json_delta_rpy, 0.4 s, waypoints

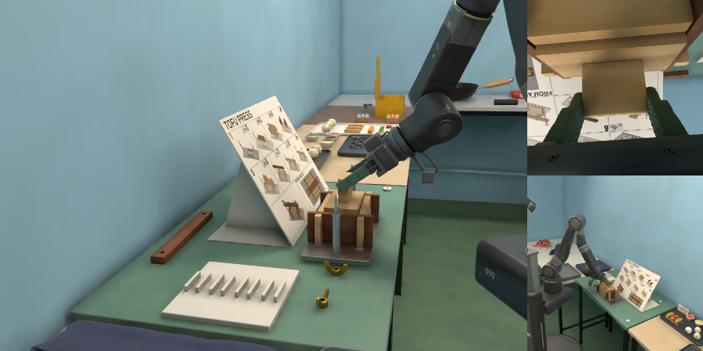R 333 -352 128, 71 -37 -60, 46 89 -1, 59. Base. Camera 698 679 438, -17 -95 -26, -98 19 -3

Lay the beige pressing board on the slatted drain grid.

{"arm": {"position": {"x": -0.2, "y": -0.2, "z": -10.6}, "grip": 0.45}}
